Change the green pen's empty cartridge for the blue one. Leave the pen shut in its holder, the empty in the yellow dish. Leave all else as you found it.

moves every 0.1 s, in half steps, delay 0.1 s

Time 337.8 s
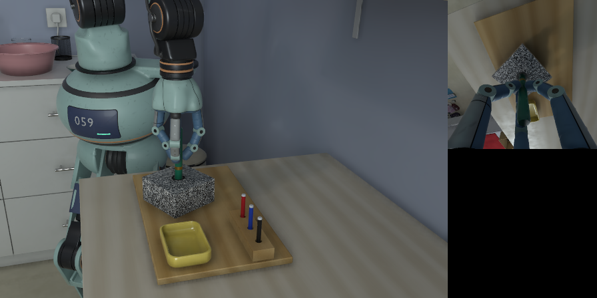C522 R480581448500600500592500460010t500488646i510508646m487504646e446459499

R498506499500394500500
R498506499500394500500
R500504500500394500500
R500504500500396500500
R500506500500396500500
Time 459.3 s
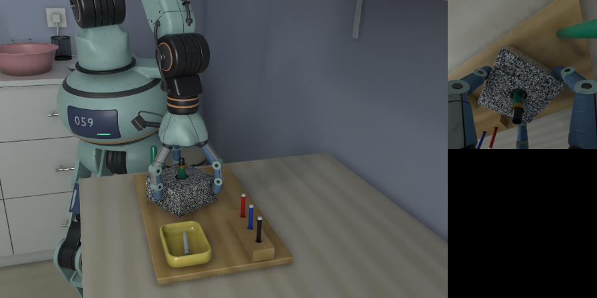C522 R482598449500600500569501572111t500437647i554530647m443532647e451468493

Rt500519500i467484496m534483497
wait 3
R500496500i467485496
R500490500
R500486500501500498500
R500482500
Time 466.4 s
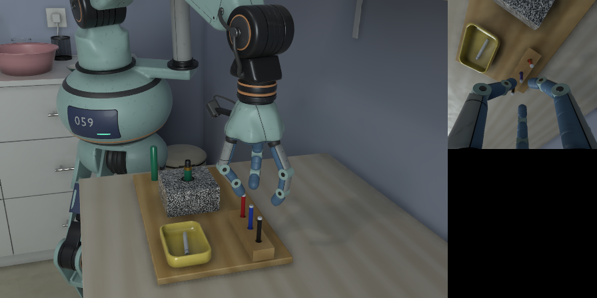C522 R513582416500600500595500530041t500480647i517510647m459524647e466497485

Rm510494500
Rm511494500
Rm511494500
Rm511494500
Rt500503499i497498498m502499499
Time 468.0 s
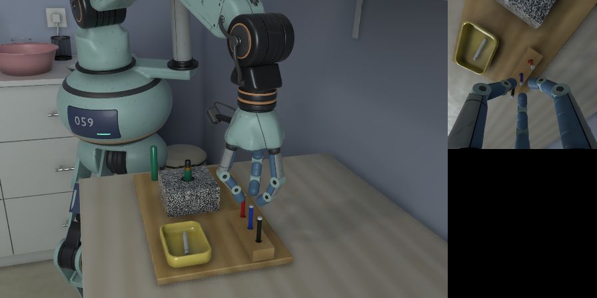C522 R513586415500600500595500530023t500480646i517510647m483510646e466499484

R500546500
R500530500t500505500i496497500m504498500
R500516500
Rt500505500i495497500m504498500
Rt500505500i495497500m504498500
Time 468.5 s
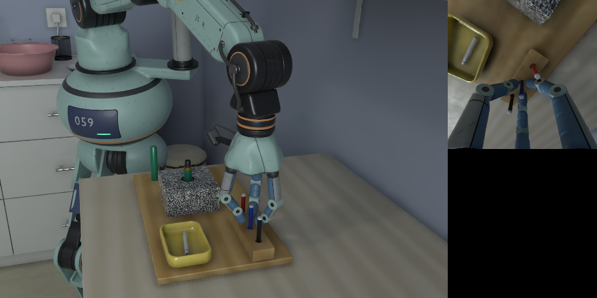C522 R513594415500600500595500530015t500485646i514508647m486508646e467505483

Rt500505500i495497500m504498500
Rt500505500i495497500m504497500
Rt500505500i495497500m504497500
R500498500t500501500i498499499m501499500
R500486500t500504498i494497496m506497497
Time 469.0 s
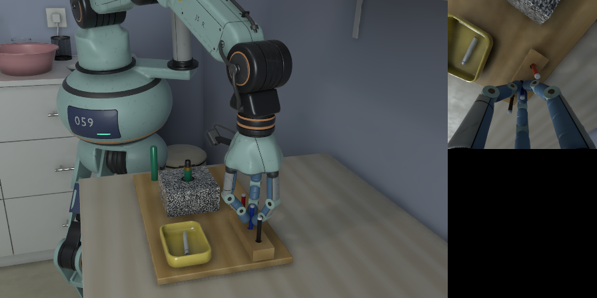C522 R513594415500600500595500530004t500491647i508505648m490506647e467505483

R500470500t500508495i489494492m511494493
R498444499t500511494i486492491m514492491
R494424504500498500500t500510494
R482414519500492500500
R467418537500480500500
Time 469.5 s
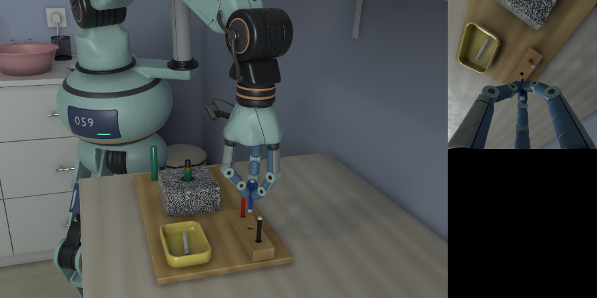C522 R512580416500600500595500531002t500492646i507504646m491505646e465497484

R450442552502450501500
R439470565502422501500
R432490573500416500500
R428500578500420500500
R429504574501428503500
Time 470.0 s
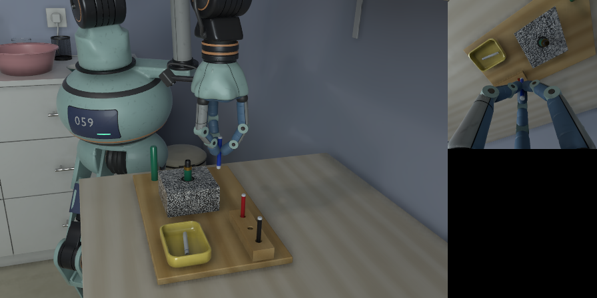C522 R497570433501600499562500578002t500492646i507504646m491505646e455469494

R437504566501436503500
R456504548502452501500
R474502529502472501500
R489502513502486501500
R497500503
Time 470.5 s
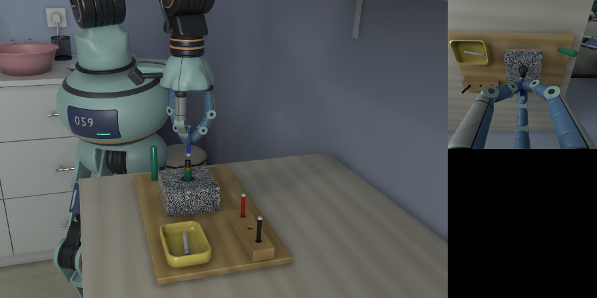C522 R484571446500600500522500598002t500492646i507504646m491505646e446456502

hold
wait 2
R500506500
R499510502
R499512502
R499512502
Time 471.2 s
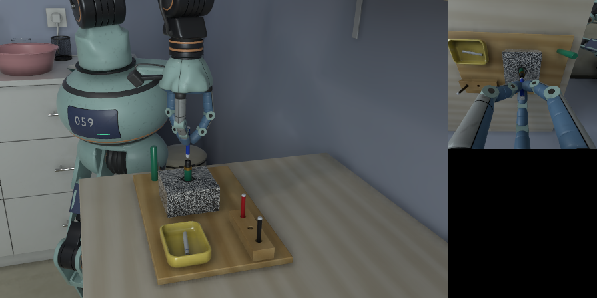C522 R484572446500600500521500598002t500492646i507504646m491505646e446456502

R500512500
R500512500
hold
hold
hold
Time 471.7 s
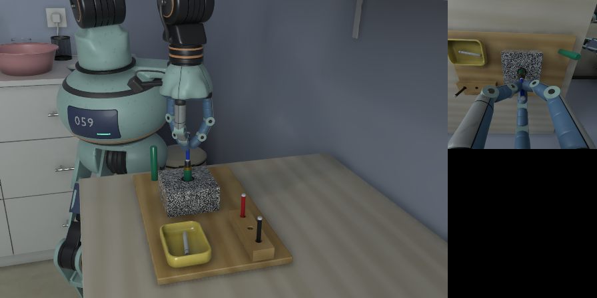C522 R484575446500600500521500598002t500492646i507504646m491505646e447457501

R500508500t500510494i485492491m515491490
R499514497t500511494i485492490m516491489
R499518497
R500518500m515491490
R499520502
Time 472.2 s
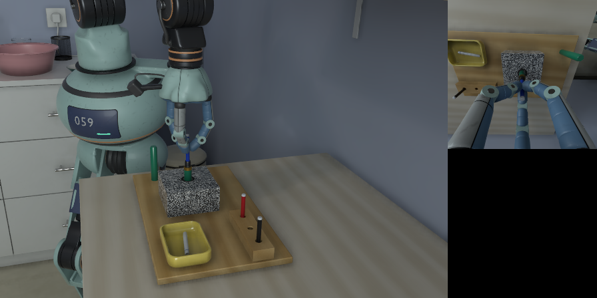C522 R484576446501600500521500598001t500492646i507503646m491505645e447458500

R499522502
R500516500
R500516500
hold
hold
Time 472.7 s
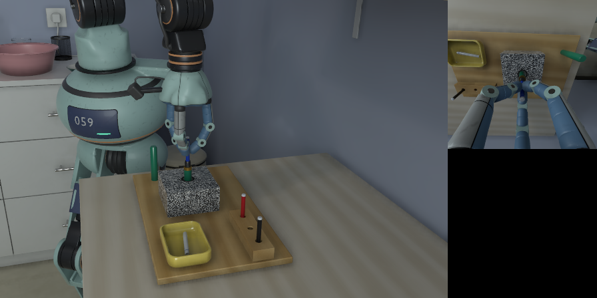C522 R484577446501600500521500598001t500492645i507503645m491505645e447459500

hold
R499508502t500512493i484491489m516491490
R499500502t500509495i487493492m512493493
Rt500503499i495498498m504497498
R500500500t500499500i501500500m499500500
R500492500t500497500i503501500m498501500
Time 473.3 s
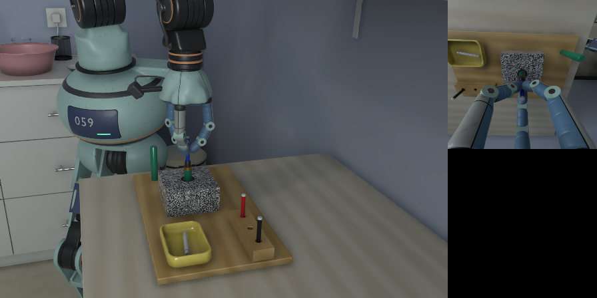C522 R484577446500600500521500598003t500491646i507504646m491506646e447459500

R502482501i502501499m498501499
R502462501
R500452500t500499500i501501500m499501500
R500458500t500498500i502502501
R500472500t500503501i498500502m501499502
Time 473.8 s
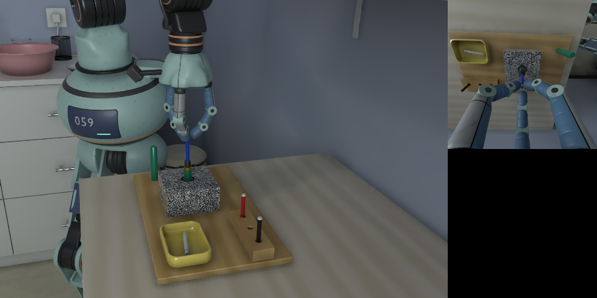C522 R484568446500600500521500598008t500488646i510505645m488507645e445455503

R503486499499498502500t500503501i497499501m502499501
Rt500504500i496498500m503498500
Rt500505500i495497500m504497500
R500502500t500505500i495497500m504498500
R500508500m504498500
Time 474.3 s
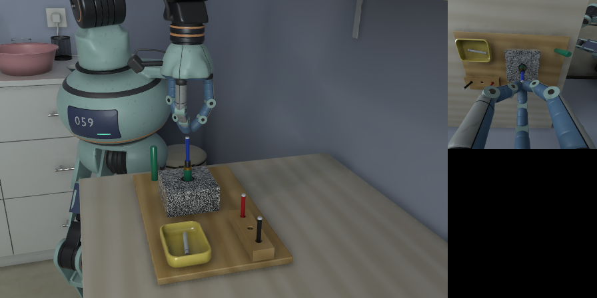C522 R484566446500600500520500598001t500492647i507504648m491505647e445454505

R500514500i497498499m505497500
R500518500t500505497i493495496m505497497
R500520500t500506497m505497496
R500520500
R499522502t500508497i491494495m507496496
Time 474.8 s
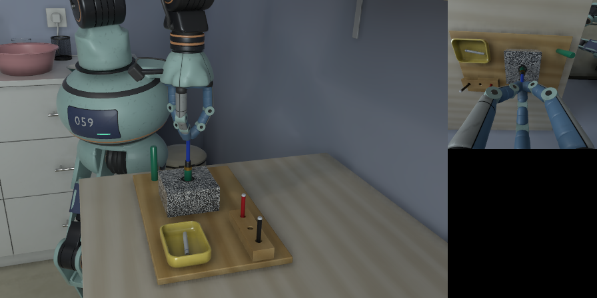C522 R484569446500600500520500598000t500494647i505504647m494504646e446455503

R497528501
R497532501t500507497
hold
R499530502
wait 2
R499518502
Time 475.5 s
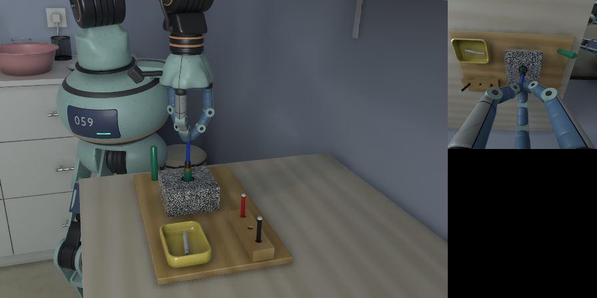C522 R484570446500600499520501598000t500495647i504504647m493505646e446456503

R497504503
R492482510502498501500
R481460523502492501500t500505497i493494495m505496497
R460464549500486500500t500502499i499498498m501499499
R442488568500480500500t500494499i506502499m494503500
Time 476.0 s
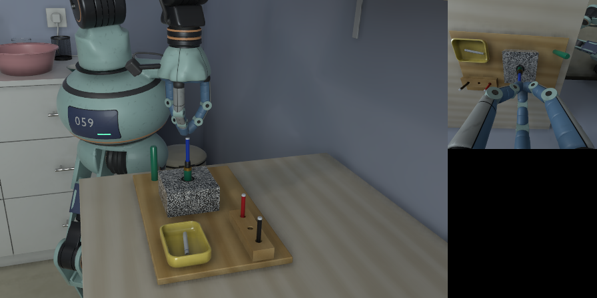C522 R482566448500600500518500598000t500494647i505505648m494504646e444452506

R436512574500476500500t500484499i514506499m486508500
R442530570502476501500m489506500
R456550554502480501500t500491500
R469562537502486501500i504502500
R481552521500492500500
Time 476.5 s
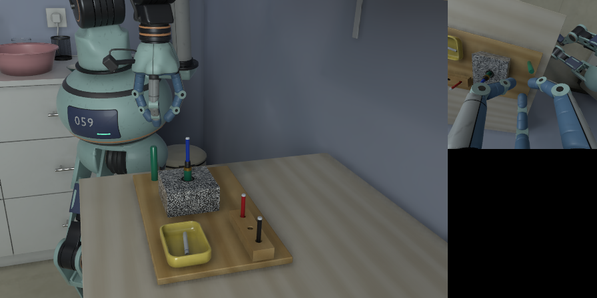C522 R467571467500600500498500600026t500479646i518510647m482510646e436444515

R491532512500494500500
R496514505
hold
R500502500
hold
hold
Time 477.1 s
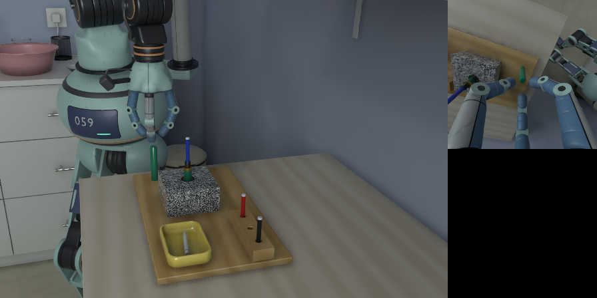C522 R464579470500600500493500600028t500478647i519511647m481511646e437446512

hold
R501508503
R501522503
R499542502
R499558502
R499566502
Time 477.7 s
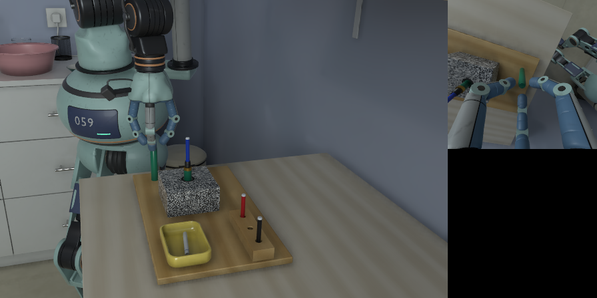C522 R464585470500600500493500600028t500478647i519511647m481511646e438449508

R500562500
R500548500
R499530502t500505500i495497500m504498500
hold
R498502499t500505500i495497500m504498500
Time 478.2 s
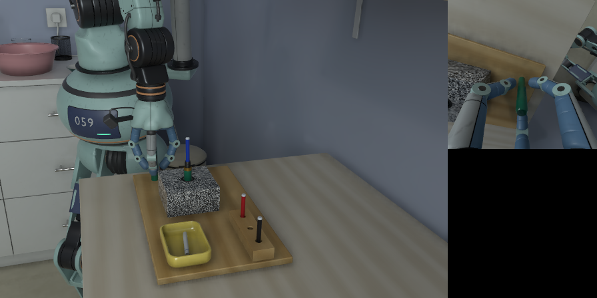C522 R464598470500600500493500600023t500481647i517510647m483510646e443457500

Rt500505500i495497500m504498500
R500502500t500505500i495497500m504498500
Rt500505500i495497499m504498500
Rt500501500i498499499m501499500
R500498500t500505497i492496495m507496496
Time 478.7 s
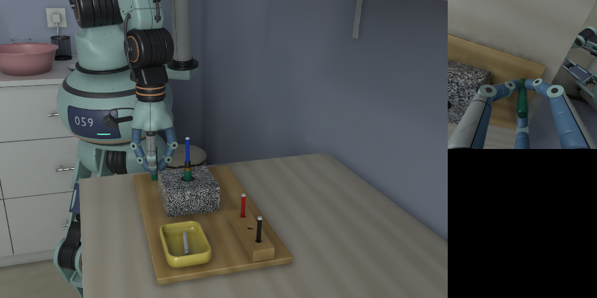C522 R464598470500600500493500600012t500487647i512507647m487508647e443458499

R500490500t500510494i487492492m513492492
R500476500500498500500t500513493i484490490m516490490
R500454500500496500500
R500432500500496500500m515491491
R501416498500496500500
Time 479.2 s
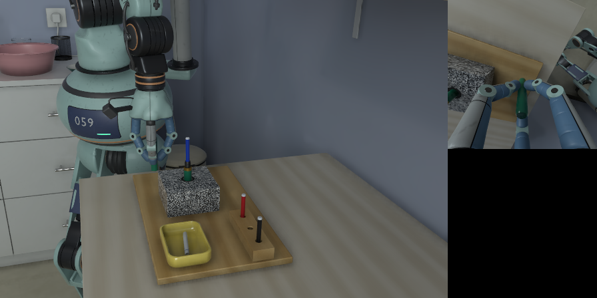C522 R464591470500600500491500600009t500488646i510506646m488507646e441454503

R501408498500494500500
R504406495502494501500
R511408489502494501500
R526422471500492500500
R540438451500488500500
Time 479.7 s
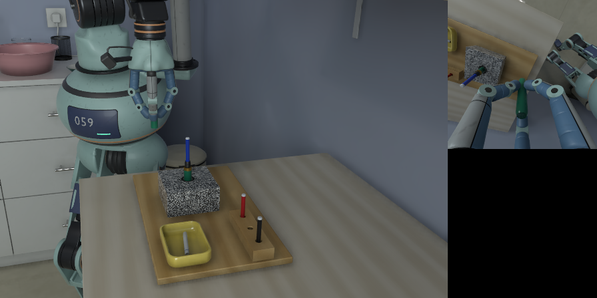C522 R466566468500600500486500599009t500488646i510506646m488507646e434442518

R552466436502488501500
R558488430502488501500
R555500433500490500500
R548502441498492499500
R535502460498494499500
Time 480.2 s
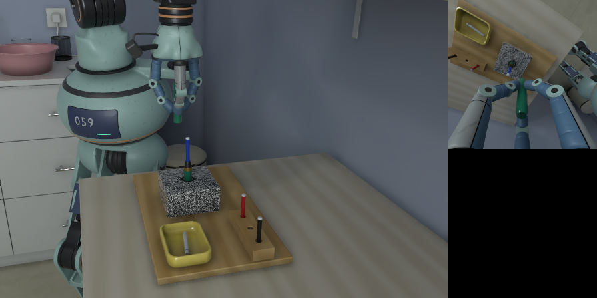C522 R480559451500600501475499597009t500488646i510506646m488507646e440447511

R520502475
R509502488
hold
hold
hold
hold
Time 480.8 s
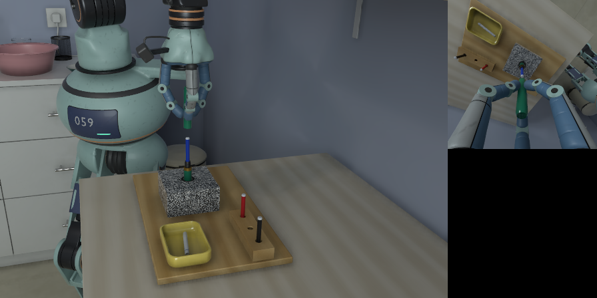C522 R484559446500600500473500596009t500488646i510506646m488507646e443452507

R500510500
R500520500
R498526499
R498528499
R500534500
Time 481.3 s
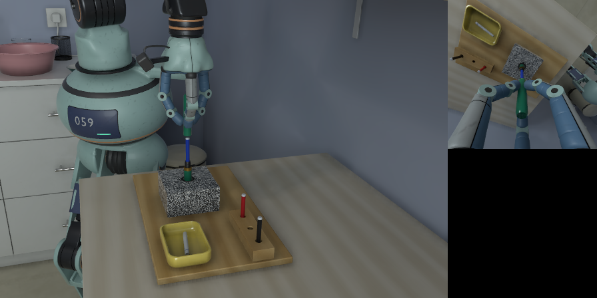C522 R484564446500600500473500596009t500488646i510506646m488507646e444453506

R501540498
R500542500
R500540500
R500530500
R500520500
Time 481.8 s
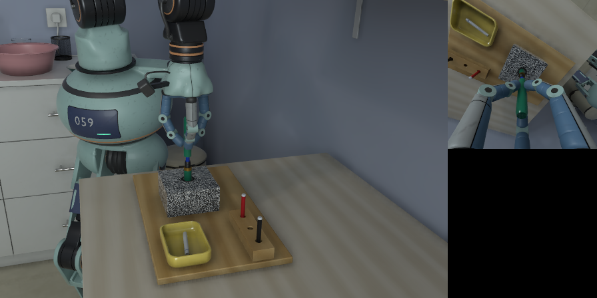C522 R484574446500600500473500596009t500488646i510506646m488507646e447457502

R500516500
R500516500
R500514500
R499512502
hold
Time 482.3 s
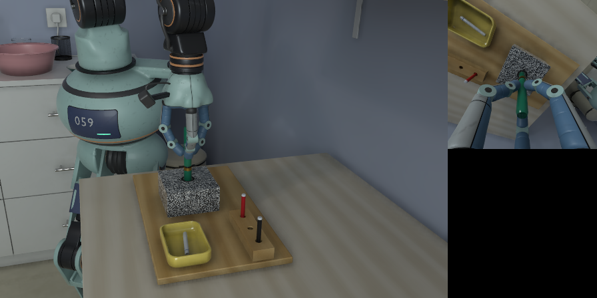C522 R484579446500600500473500596009t500488646i510506646m488507646e448459500

Ri485492491
hold
R500504500
R500504500500506500500
R499504502500546500500
R499506502500590500500
R500506500502612501500
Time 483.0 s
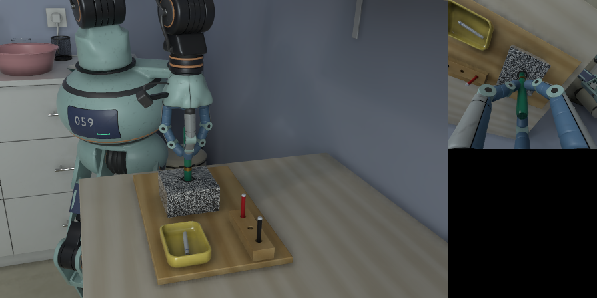C522 R484579446500600500487500599009t500488646i510506646m488507646e448459500

R500506500502614501500
R500506500500614500500
R502506501500616500500
R502506501500616500500
R500506500502616501500
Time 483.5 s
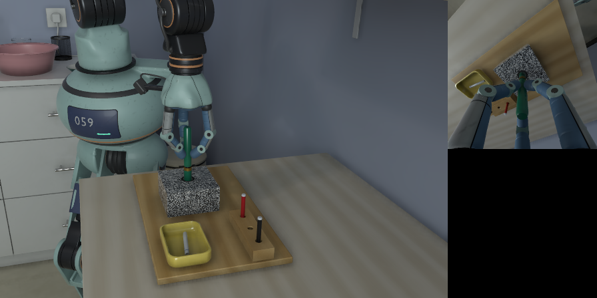C522 R484579446500600500580500560009t500488646i510506646m488507646e448459500

R500506500502616501500
R500506500500616500500
R500506500499614502500
R500506500500614500500
R500506500500614500500
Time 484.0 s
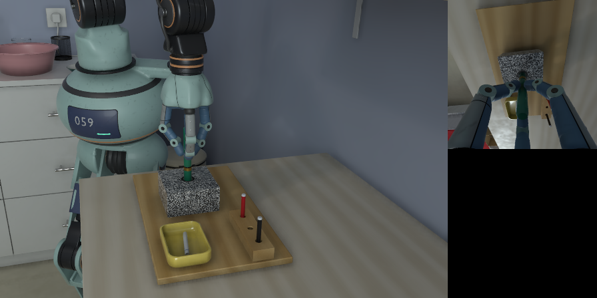C522 R484579446500600500590500457009t500488646i511506646m488507646e448459500

R498506499500614500500
R498506499500614500500
R498506499500614500500
R498506499502614501500
R498508499502616501500
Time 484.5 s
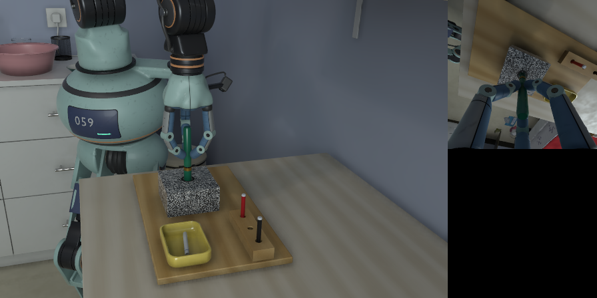C522 R484579446500600500507500400009t500488646i511506646m489507646e448459500

R497508501500614500500
R499506502500616500500
R499508502500614500500
R497508501500614500500
R499506502502614501500
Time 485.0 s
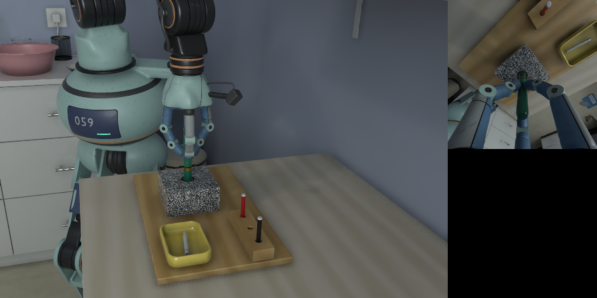C522 R484579446500600500415500447009t500488646i511506646m489507645e448460499

R499508502502614501500
R499508502501616503500i484493491m513490491
R499508504499608502500
R499508504500568500500
hold
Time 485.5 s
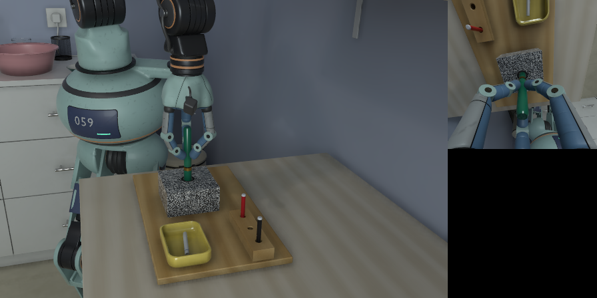C522 R484579446500600500412500547009t500488646i511506646m489507645e448460499

R499508502502504501500
hold
hold
R500504504
R500502504t500510495i488494494m510493494
Rt500503498i496498498m504498498
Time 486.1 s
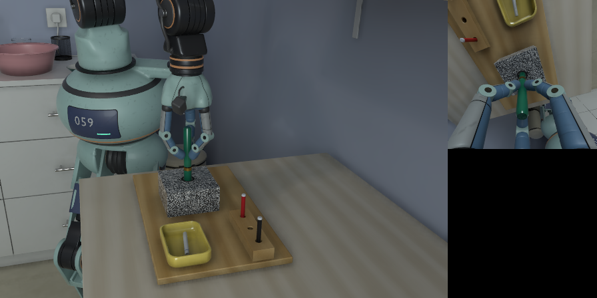C522 R484579446500600500417500556009t500488646i511506646m488507645e448460499

Rt500499500i501500500m499501500
Rt500497500i502502500m497502500
R499502502500492500500t500496500i503503500m495502500
R500500500500452500500t500491500i508506500m492504501
R500500500500410500500m495503501
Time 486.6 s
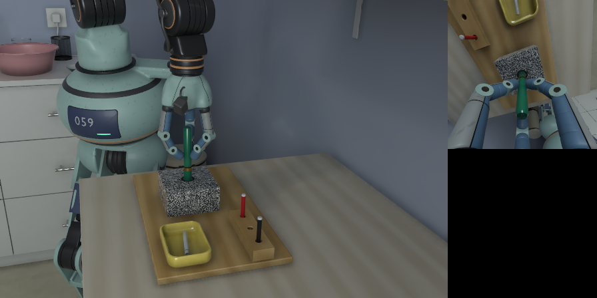C522 R484579446500600500413500550018t500483646i514508647m485509645e448460500

R500500500500392500500t500496500i505503500
R500500500500388500500
R500498500500388500500
R500500500500386500500
R500500500500388500500i500499500
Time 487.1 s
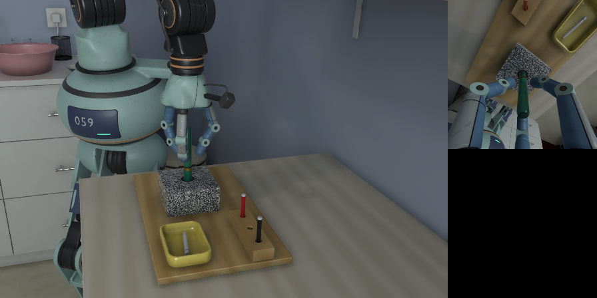C522 R484579446500600500412500452029t500477646i520512647m481511646e448459500

R500500500500388500500
R500498500502386501500
R500500500502388501500
R500500500501388498500
R500500500501386498500
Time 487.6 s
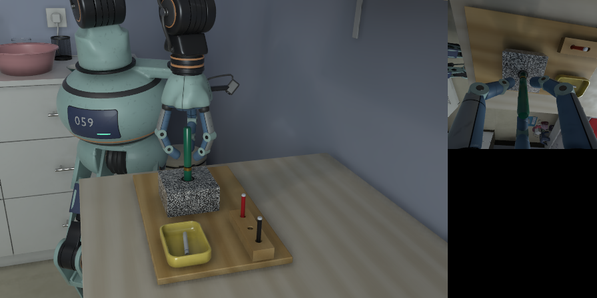C522 R484579446500600500500500400029t500477646i520511647m481511646e448459500

R500500500500388500500
R500500500500388500500
R500500500500388500500
R500498500500388500500
R500498500500388500500
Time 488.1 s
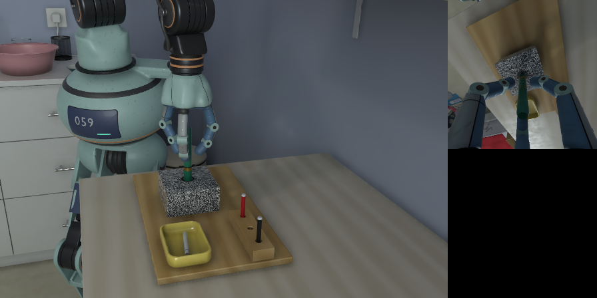C522 R484579446500600500587500451029t500477646i520511647m481511646e448459500

R500500500500386500500
R500500500500388500500
R500500500500388500500
R500500500500386500500
R500500500500388500500
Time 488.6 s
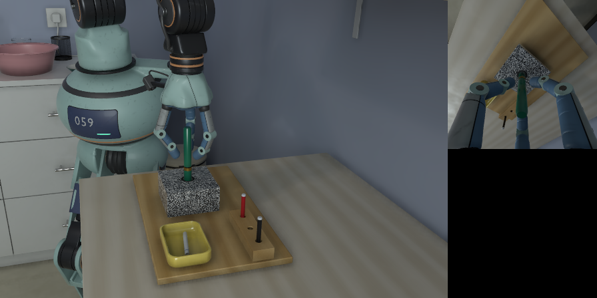C522 R484579446500600500585500553029t500477646i520511647m481511646e448459500

R500498500500386500500
R500498500500388500500
R500500500500388500500
R500500500500396500500
R500500500500434500500
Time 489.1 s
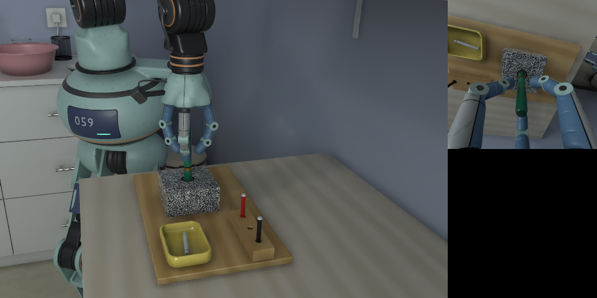C522 R484578446500600500495500600029t500477646i520511647m481511646e448459500

hold
hold
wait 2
R500502500t500505500i496498500m503498500
R500504500
R500504500t500505500i495498500m503498500
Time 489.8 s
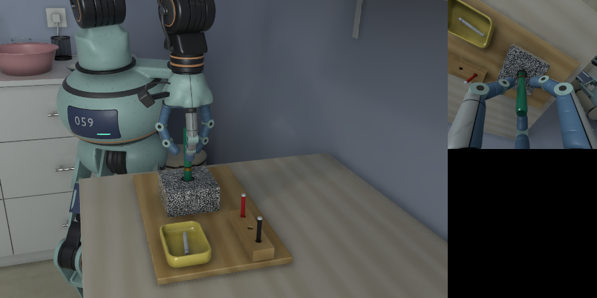C522 R484578446500600500476500597027t500478646i520511647m481511646e448459500

R500504500t500505500i495498500m503498500
R500506500t500504500i496498500m503498500
R500506500t500505500i496497500m504498500
R500504500t500499500i496497500m504498500
R500504500i495497500
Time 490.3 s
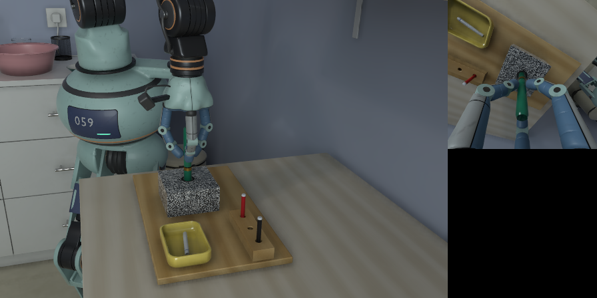C522 R484580446500600500476500597014t500485647i513508647m486508646e448460499

R500506500t500502499i498499499m501500500
R500506500t500508497i494497496m505497497
R502506501t500512495i490494493m510494494
R502506501500508500500t500512495i487492492m512492493
R500506500500546500500m511492493
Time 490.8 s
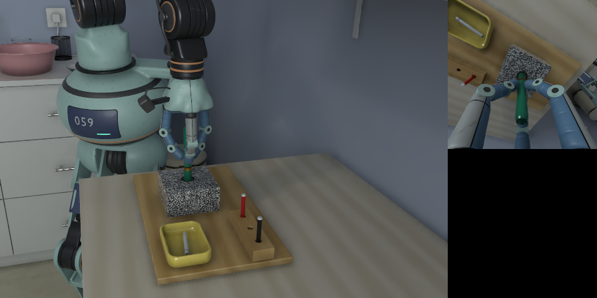C522 R484581446500600500476500597010t500486646i511506646m489507646e448460499

R500504500500590500500
R501504503500610500500
R502504501500614500500
R500504500500614500500
R500504500500614500500
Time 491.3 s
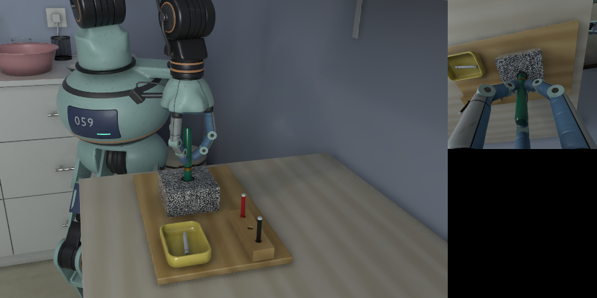C522 R484581446500600500551500586010t500486646i511506646m489507645e448460499

R500504500502614501500
R500504500502614501500
R500504500500616500500i488492493m510491493
R500504500500614500500
R500504500500614500500
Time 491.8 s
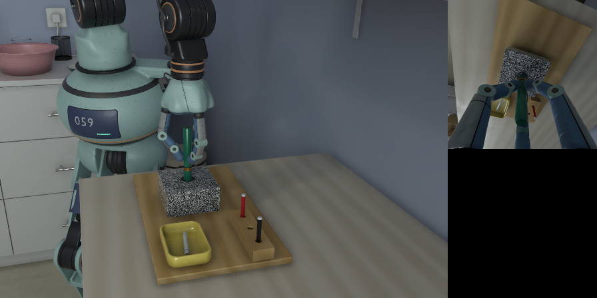C522 R484581446500600500600500497010t500487646i511506646m489507646e448461499

R500504500500616500500
R499504502500616500500
R497504501500616500500
R497504501500614500500
R499504502500614500500m511490493
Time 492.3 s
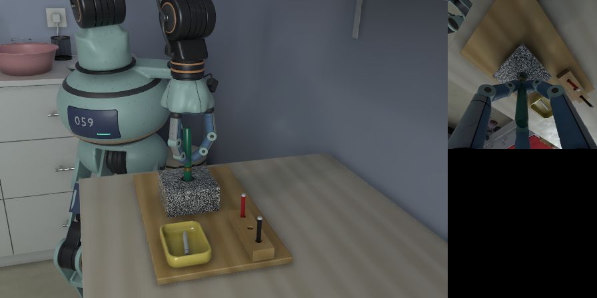C522 R484581446500600500544500410010t500487646i511506646m488507645e448461499

R499504502500614500500
R499504502500614500500
R499504502500614500500
R499504502500614500500
R499504502502616501500
